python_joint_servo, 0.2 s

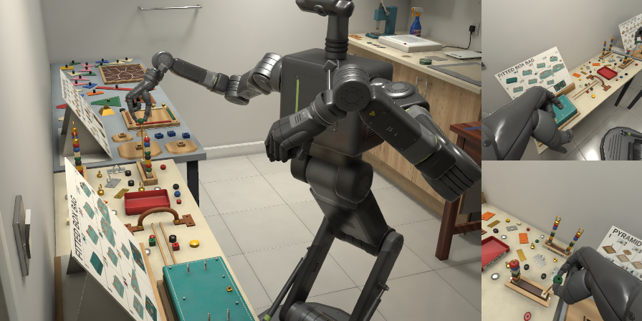R joints -42 52 73 98 80 -78 0, 242 -641 198, 11 23 -97, 91 -42 0, 8, tips 16 29 124, 16 59 125, 6 45 64, -10 42 56, -22 41 51. L joints 74 52 -39 99 103 -91 14, 429 201 375, -27 -28 -92, -76 65 2, 29, tips 15 -16 124, 15 -78 125, 6 -44 74, -10 -41 66, -22 -39 59. Torso joints 344. Base. Camera 1232 872 826, -64 -65 -41, -71 70 1
right.servo_j([-0.730, 0.912, 1.274, 1.704, 1.401, -1.370, 0.003])
right.gripper.move(0.008)
right.move_thumb(0.016, 0.029, 0.124)
right.move_index(0.016, 0.059, 0.125)
right.move_middle(0.006, 0.045, 0.064)
right.move_ring(-0.010, 0.042, 0.056)
right.move_little(-0.022, 0.041, 0.051)
left.servo_j([1.300, 0.908, -0.674, 1.729, 1.798, -1.594, 0.253])
left.gripper.move(0.029)
left.move_thumb(0.015, -0.016, 0.124)
left.move_index(0.015, -0.078, 0.125)
left.move_middle(0.006, -0.044, 0.074)
left.move_ring(-0.010, -0.041, 0.066)
left.move_little(-0.022, -0.039, 0.059)
torso.move(0.344)
base.move(0.000, 0.000, 0.000)

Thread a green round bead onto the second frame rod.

right.servo_j([-0.726, 0.902, 1.257, 1.707, 1.395, -1.356, -0.001])
right.gripper.move(0.000)
right.move_thumb(0.016, 0.044, 0.120)
right.move_index(0.018, 0.045, 0.120)
right.move_middle(0.006, 0.045, 0.063)
right.move_little(-0.021, 0.041, 0.052)
left.gripper.move(0.030)
left.move_index(0.015, -0.077, 0.125)
left.move_middle(0.006, -0.043, 0.074)
left.move_ring(-0.010, -0.041, 0.065)
left.move_little(-0.021, -0.039, 0.059)
